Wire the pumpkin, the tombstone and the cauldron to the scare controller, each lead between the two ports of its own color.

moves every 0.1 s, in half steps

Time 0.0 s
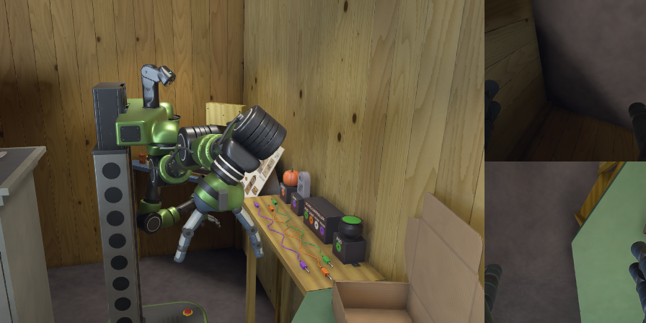C517 R493595418500600500598500521126t500425646i512574647m488574647e476563497 L455742744525588541407533486126t500575645i512426647m488426647e397693662

R497498503 L499500502
R497496503 L499498502
R497492503e501496498 L499494502e498494499
R497484503e500486500 L498486499e498486499
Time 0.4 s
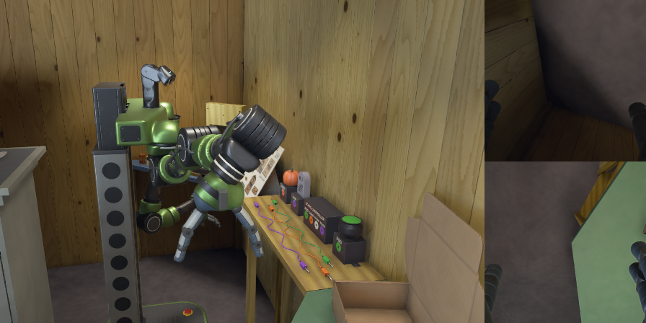C517 R493594418500600500598500521126t500425646i512574647m488574647e476563497 L455742744525588541407533486126t500575645i512426647m488426647e397693662

R498476504e500476500 L498478499e498476499
R498468504e500470500 L497470501e498468499
R498460504e501464498 L499462502e500460500
R497452501e501456498 L499456502e500454500
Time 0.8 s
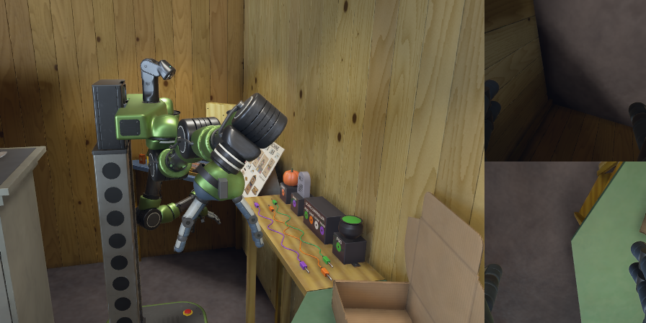C517 R493588418500600500598500521126t500425646i512574647m488574647e476558497 L455736744525588541407533486126t500575645i512426647m488426647e397688662

R497446501e502456496 L499448502e500448500
R497440503e502460495 L497440501e500446500
R497436503e502458496 L497436501e500448500
R497434503e501452498 L498436499e500446500
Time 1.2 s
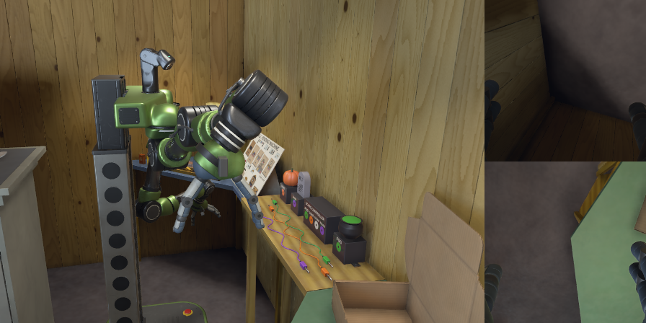C517 R493578418500600500598500522126t500425646i512574647m488574647e476550497 L455726744525588541407533486126t500575645i512426647m488426647e397679662

R497436503e500446500 L500440500e500446500
R497440503e500446500 L499444502e500444500
R497440503e500446500 L499444502e500444500
R497442503e501446498 L497444501e498444499
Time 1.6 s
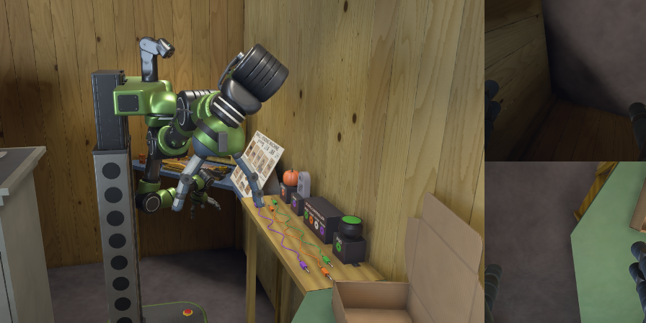C517 R493568418500600500598500522126t500425646i512574647m488574647e476540497 L455716744525588541407533486126t500575645i512426647m488426647e397669662

R498442504e500446500 L497444501e498444499
R498444504e500446500 L497444501e498444499
R498442504e501448498 L499444502e500444500
R497440503e501446498 L499444502e500444500
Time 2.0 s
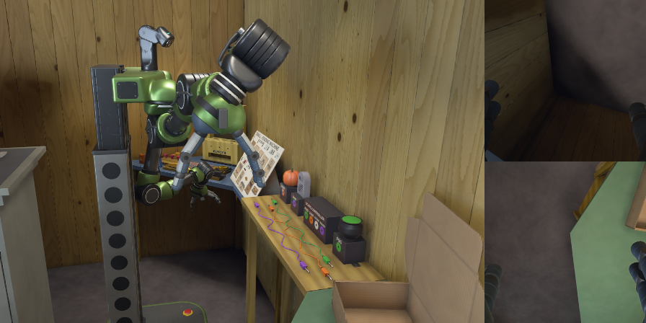C517 R493560418500600500598500522126t500425646i512574647m488574647e476531497 L455707744525588541407533486126t500575645i512426647m488426647e397660662

R497440503e501446498 L499442502e500444500
R497440503e500446500 L497442501e498444499
R497438503e500446500 L497440501e498444499
R497442503e501448498 L498444499e498444499
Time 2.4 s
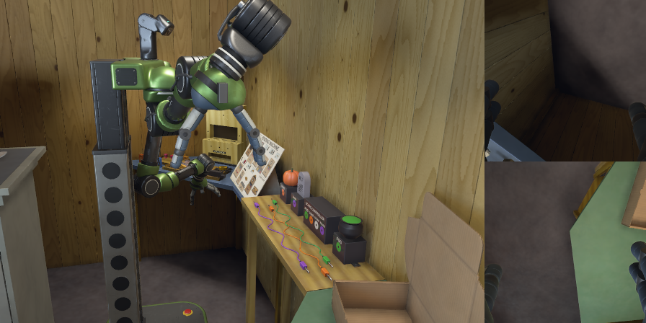C517 R493548418500600500598500522126t500425646i512574647m488574647e476521497 L455696744525588541407533486126t500575645i512426647m488426647e397650662

R497442503e501448498 L500444500e498444499
R497442503e501448498 L499444502e500444500
R497442503e501448498 L499446502e500444500
R497442503e501448498 L497444501e500444500
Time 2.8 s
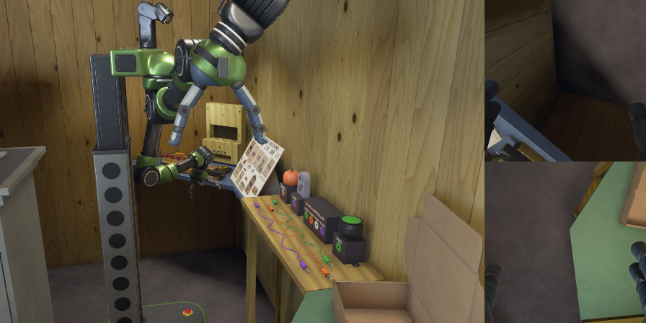C517 R493538418500600500598500522126t500425646i512574647m488574647e476511497 L455686744525588541407533486126t500575645i512426647m488426647e397640662

R497442503e500446500 L497444501e498444499
R497440503e500446500 L497442501e498444499
R497440503e500446500 L499442502e500444500
R497440503e500446500 L499444502e500444500
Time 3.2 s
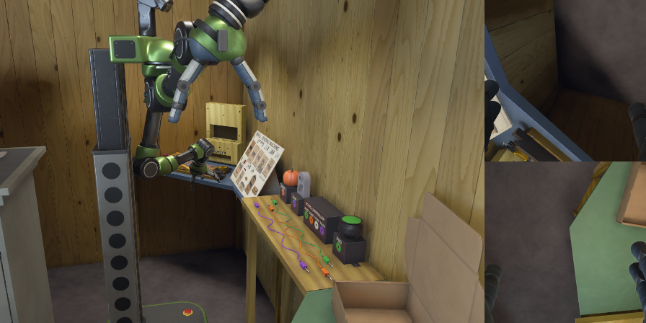C517 R493530418500600500598500522126t500425646i512574647m488574647e476501497 L455677744525588541407533486126t500575645i512426647m488426647e397630662

R498438504e500446500 L499442502e500444500
R498440504e500446500 L497442501e498444499
R497440503e500446500 L497442501e498444499
R497442503e501446498 L497442501e498444499
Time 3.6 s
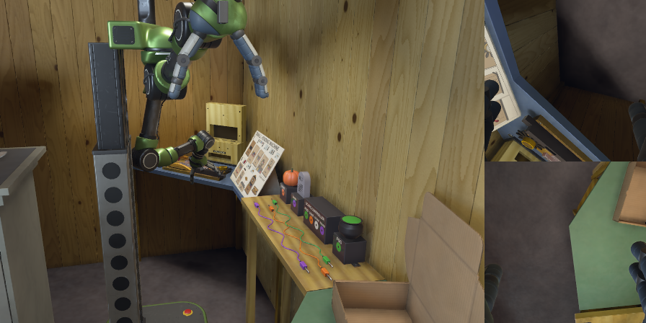C517 R493518418500600500598500522126t500425646i512574647m488574647e476491497 L455666744525588541407533486126t500575645i512426647m488426647e397620662

R497442503e501446498 L497444501e498444499
R497440503e500446500 L497442501e498444499
R497440503e500446500 L499444502e498444499
R497440503e500446500 L499442502e500444500
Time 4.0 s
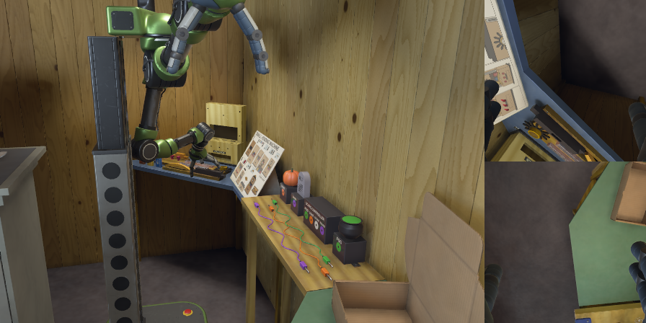C517 R493509418500600500598500522126t500425646i512574647m488574647e476481497 L455656744525588541407533486126t500575645i512426647m488426647e397610662

R497442503e500446500 L499442502e500444500
R497444503e501446498 L497446501e498444499
R497448503e500446500 L497450501e498444499
R496456505e498438504 L497458501e498446499
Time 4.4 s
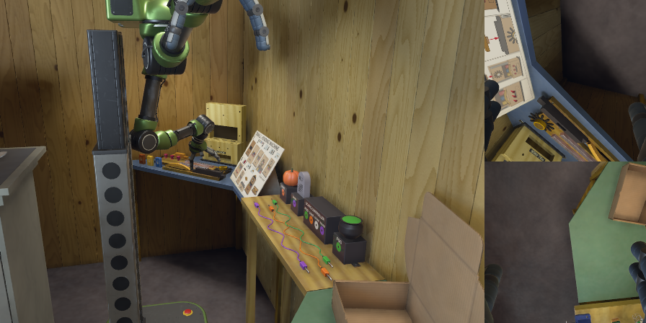C517 R493500418500600500598500522126t500425646i512574647m488574647e476471497 L455648744525588541407533486126t500575645i512426647m488426647e397600662

R496464505e498448504 L497466501e498458499
R496470505e499464502 L499474502e498470499
R496478505e500484500 L499482502e498482499
Re501494498 L499488502
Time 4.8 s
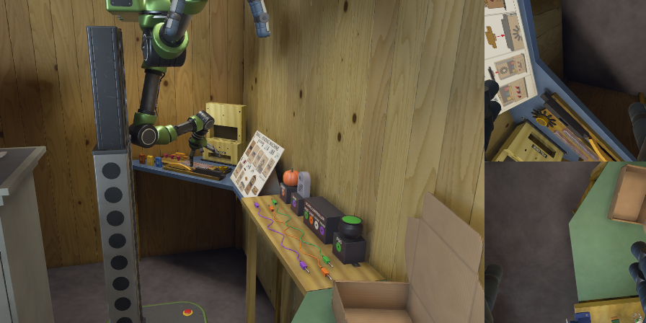C517 R493495418500600500598500521126t500425646i512574647m488574647e476463497 L455643744525588541407533486126t500575645i512426647m488426647e397594662

hold
hold
hold
hold
R496488505e501494498 L497490503e498490499
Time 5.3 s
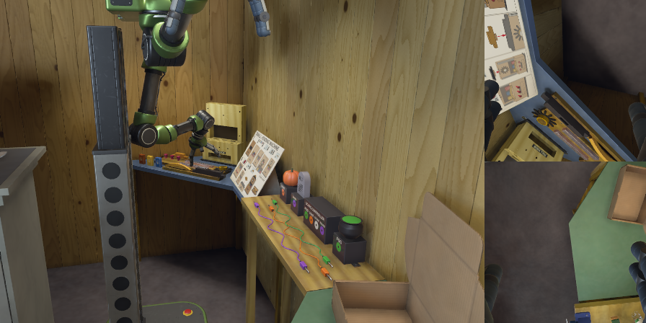C517 R493495418500600500598500521126t500425646i512574647m488574647e476463497 L455643743525588541407533486126t500575645i512426647m488426647e397593662

R496472505e501480498 L497474503e498474499
R497454503e502470496 L497456501e498458499
R497442503e503466493 L497444501e500450500
R497436503e502458495 L497438501e500446500
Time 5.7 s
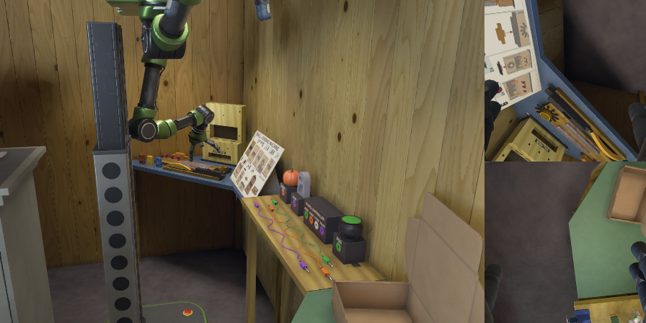C517 R493487418500600500598500522126t500425646i512574647m488574647e476458497 L455635743525588541407533486126t500575645i512426647m488426647e397588662

R496440505e502452496 L497442501e500444500
R496452505e498438504 L499454502e498446499
R496472505e498456504 L499474502e498464499
hold
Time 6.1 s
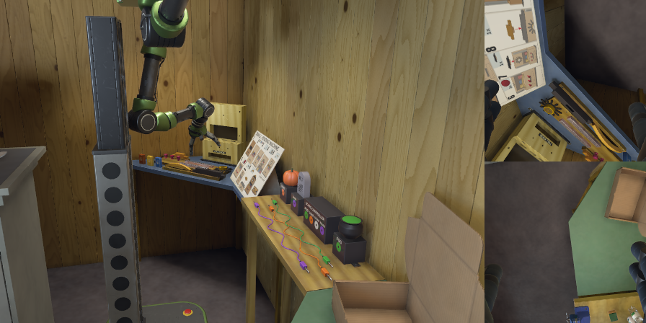C517 R493480418500600500598500521126t500425646i512574647m488574647e476449497 L455628743525588541407533486126t500575645i512426647m488426647e397579662

hold
hold
L497498501
R498500504
R504506502
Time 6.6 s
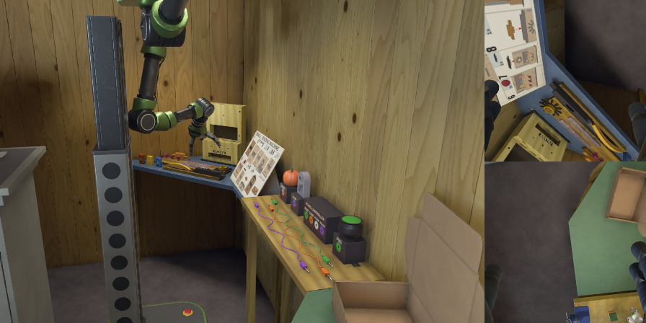C517 R493480418500600500598500521126t500425646i512574647m488574647e476448497 L455628743525588541407533486126t500575645i512426647m488426647e397578662

R513518501499500497500
R523532497499498497500
R535548496500498496500
R545564496500498496500
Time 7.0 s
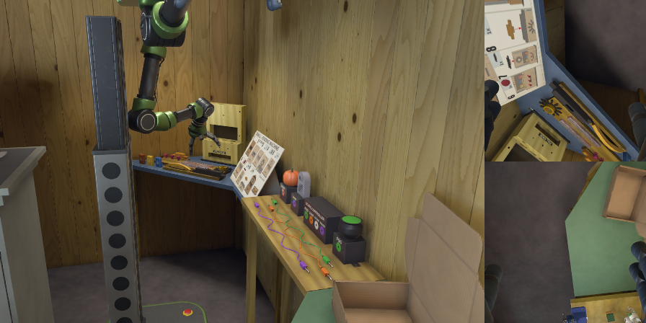C517 R498486417501600500597499522126t500425646i512574647m488574647e478453496 L455628744525588541407533486126t500575645i512426647m488426647e397578662

R556578496499498493500
R566592499499496493500e533566490
R575604503499496493500e535584496
R581618509500496491500e539602495
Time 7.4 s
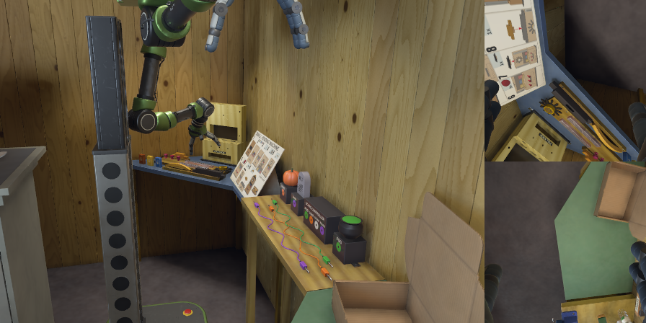C517 R511503416505600499597495524126t500425646i512574647m488574647e484465494 L455628743525588541407533486126t500575645i512426647m488426647e397578662

R585628516500498491500
R587640525500498489500
R589650535500498489500
R589660546501496487500
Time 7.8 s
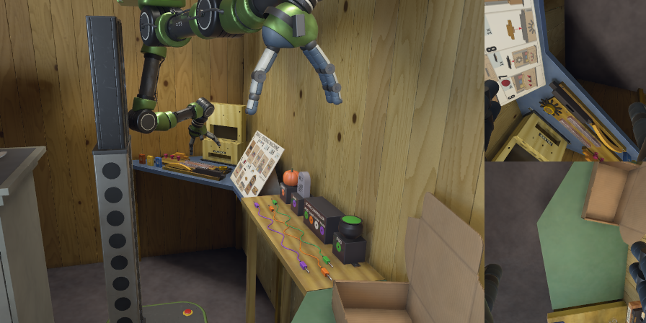C517 R527528419511599500596489525126t500425646i512574647m488574647e491485495 L455628743525588541407533486126t500575645i512426647m488426647e397578662

R588664558501496487500
R583668569501498487500
R577670582501498487500
R568670593503498488500
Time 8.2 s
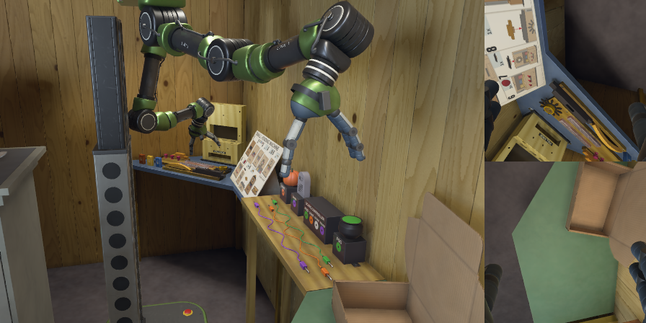C517 R542557431518598501595483527126t500425646i512574647m488574647e496510502 L455628743525588541407533486126t500575645i512426647m488426647e397578662

R559668605505498489500
R549662611505500489500
R540658618505500489500
R527650623505500489500
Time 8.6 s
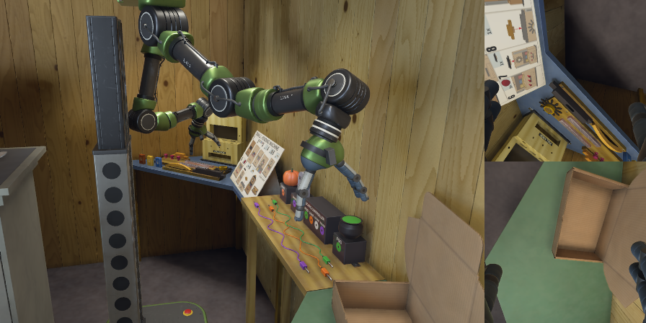C517 R551586450524597503593476527126t500425646i512574647m488574647e496534514 L455628743525588541407533486126t500575645i512426647m488426647e397578662

R516640627507500490500
R505630627506500492500
R497618626506500492500
R491608620505500493500
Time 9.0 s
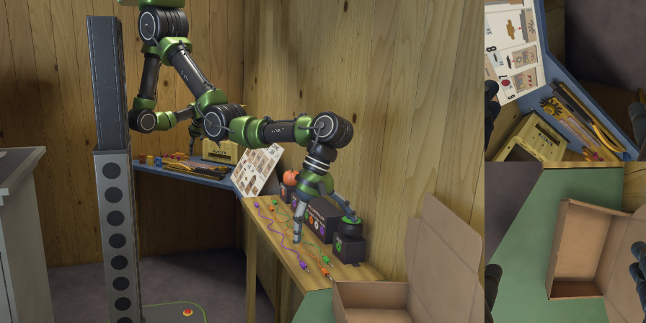C517 R553608472529596506592471526126t500425646i512574647m488574647e490554529 L455628744525588541407533486126t500575645i512426647m488426647e397578662

R484596615507500494500
R478584609507502494500
R474572600507502494500
R474562589
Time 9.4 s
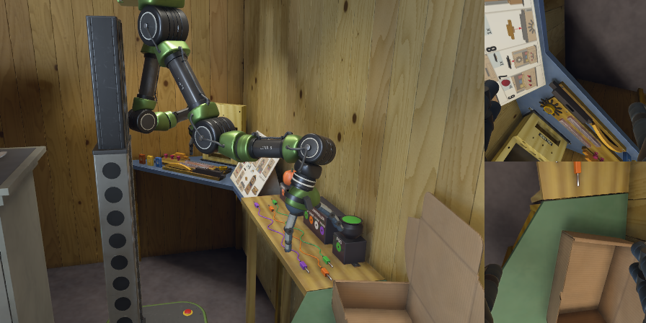C517 R550623490532594509591467524126t500425646i512574647m488574647e482566541 L455628744525588541407533486126t500575645i512426647m488426647e397578662

R474552578504500495500
R475542568503500497500
R478532556503502497500
R481522542
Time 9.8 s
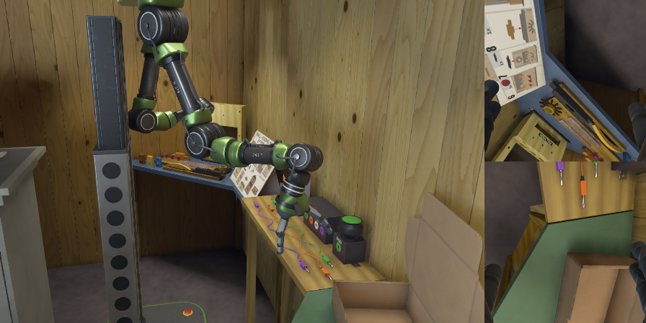C517 R547630501534594511591465523126t500425646i512574647m488574647e475572549 L455628744525588541407533486126t500575645i512426647m488426647e397578662

R487514529503500499500
hold
R495502507
hold
hold
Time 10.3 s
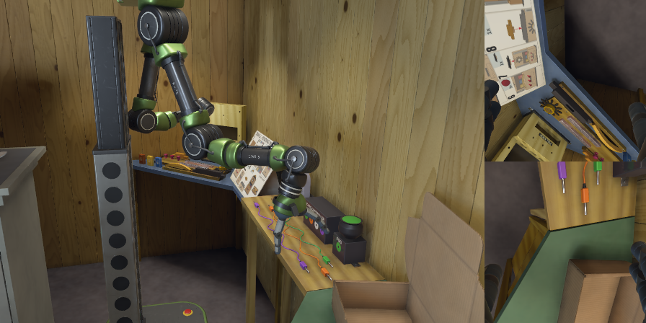C517 R546632504534593512591464522126t500425646i512574647m488574647e473574552 L455628744525588541407533486126t500575645i512426647m488426647e397578662

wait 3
R497496503
hold
R497496503
hold
hold
R495500511t500508500i500492500m500492500 L503504499498500499500t500491500i500509500m500509500
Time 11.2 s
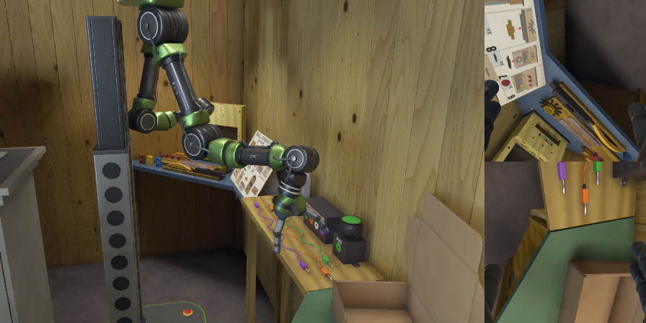C517 R545632504534593512591464522126t500425646i512574647m488574647e472574552 L455628744525588541407533486126t500575645i512426647m488426647e397578662

R495506526t500512500i500488500m500488500 L509510495496500498500t500488500i500512500m500512500
R492516553499500502500t500511500i500489500m500489500 L519520487494502499500t500489500i500511500m500511500
R488526578499502502500t500510499i500490499m500490499 L528530477490502498500t500489499i500511499m500511499
R482536601498502504500t500511500i500489500m500489500 L538540469487502499500t500489500i500511500m500511500
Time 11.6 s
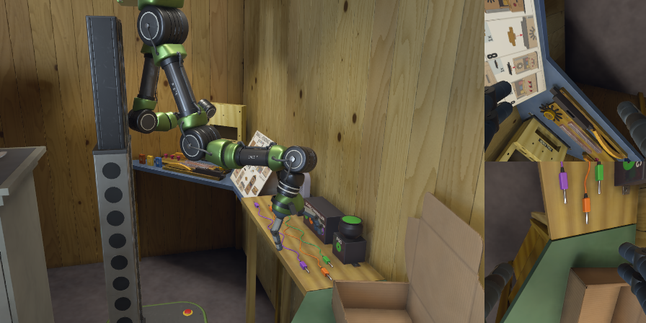C517 R545633509533594512591465522108t500437646i512562647m488562647e470576556 L457630742526588539407533486108t500563646i512438647m488438647e397579664

R475542616t500511500i500489500m500489500 L543546462486502498500t500489500i500511500m500511500
R470544622500502504500t500512500i500488500m500488500 L545548458483502499500t500488500i500512500m500512500
R464544622499502506500t500511500i500489500m500489500 L544548454483502499500t500489500i500512500m500512500
R458544619t500511500i500489500m500489500 L545548452482502501500t500489500i500512500m500512500
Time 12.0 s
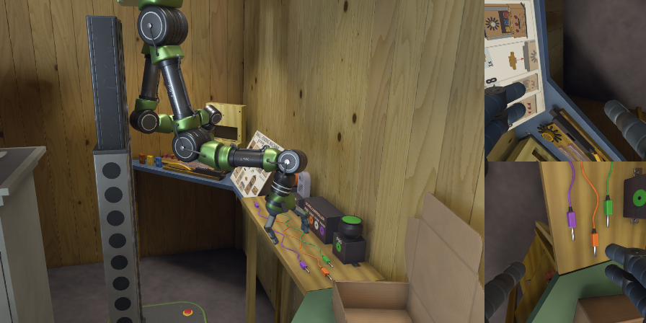C517 R541641529531594510592467521081t500450646i512548647m488548647e461580565 L465638735526591531407532484081t500549646i512452647m488452647e399580669

R456544616498500505500t500511500i500488500m500488500 L544546449482502501500t500488500i500512500m500512500
R450542613498500505500t500511500i500488500m500488500 L540546448482502501500t500488500i500512500m500512500
R447540610498500505500t500512500i500488500m500488500 L539544447484502502500t500488500i500512500m500512500
R441538605499502506500t500512500i500488500m500488500 L537544446483502504500t500488500i500512500m500512500
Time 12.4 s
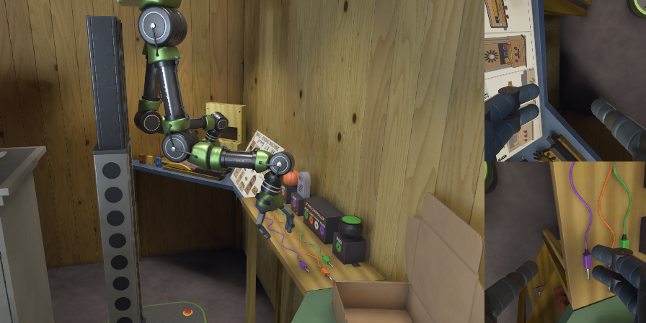C517 R532649551527596508593472521051t500465646i512533647m488533647e451582572 L474647725525595521406529481049t500534646i512468647m488468647e402581674

R438538602499502506500t500513500i500488500m500488500 L537544446483502504500t500491500i500508500m500508500
R433536597497502507500t500504499i500496499m500496499 L533542445483502504500t500493498i500505499m500505499
R431534592497500507500t500512497i500491498m500491498 L531540444483502504500t500497500i500503500m500503500
R433530582497500507500t500503499i500498499m500498499 L528538447485502504500t500495499i500504499m500504499
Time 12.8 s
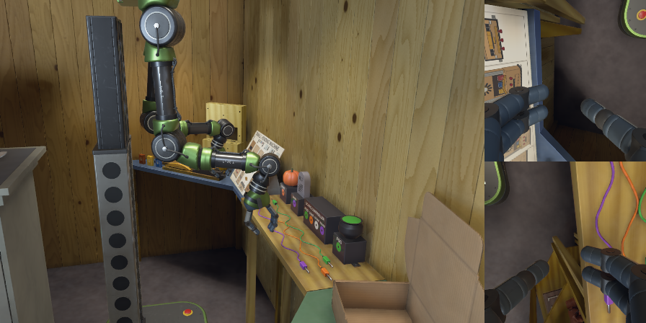C517 R522656568523597506595476521031t500476645i512523646m488523646e441583575 L480655715523597511405525480032t500524645i512476646m488476646e406582678

R439526569498500505500t500510497i500493498m500493498 L523532453487502505500t500488497i500510498m500510498
R454520550498500504500t500498501i500500501m500500501 L516524463489502504500t500499500i500501500m500501500
R468512532t500503500i500498500m500498500 L510514476t500493498i500506499m500506499
R482506516t500496502i500503501m500503501 L506508487t500505502i500498501m500498501
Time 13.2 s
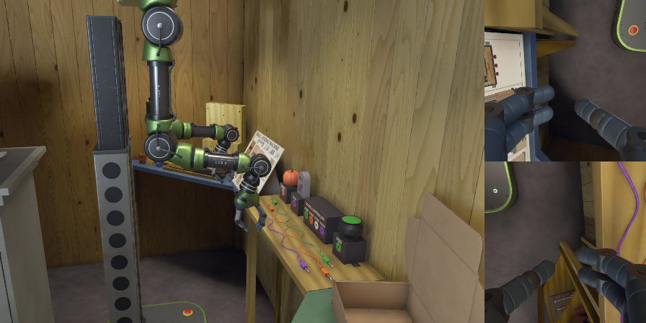C517 R513660578521598504595479521022t500481644i512520646m488520646e435582574 L483659708521598505405521479021t500519644i512481646m488481646e410582680

R490502507i500501501m500501501
L499500497i500497501m500497501
hold
hold
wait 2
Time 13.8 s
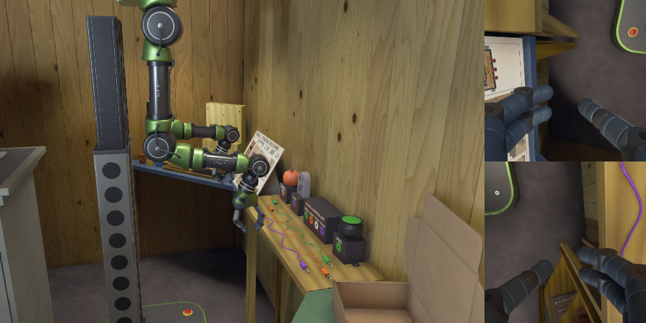C517 R512660579521598504595479521026t500478645i512521647m488521647e434582574 L484660707521598505404521479026t500522645i512479646m488479646e410582680

L496498500
R498500499
hold
hold
hold
